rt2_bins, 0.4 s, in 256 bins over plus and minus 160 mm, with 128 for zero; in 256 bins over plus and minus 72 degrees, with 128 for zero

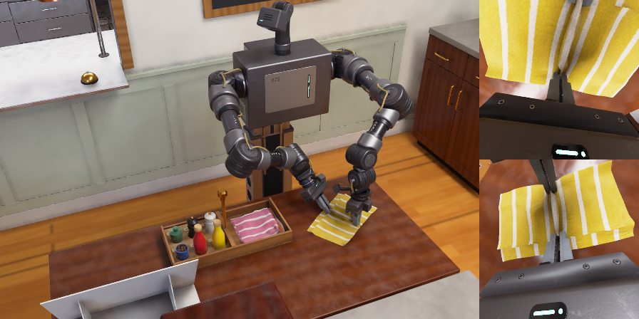R 461 17 17, 54 38 -75, 58 -82 0, 6. L 558 84 14, 1 0 -100, -55 84 -1, 3. Base. Camera 1733 -713 1272, -78 24 -57, 32 95 -4

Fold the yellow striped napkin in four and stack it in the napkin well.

0 128 128 128 128 128 128 243 128 128 128 128 128 128 246 128 128 128
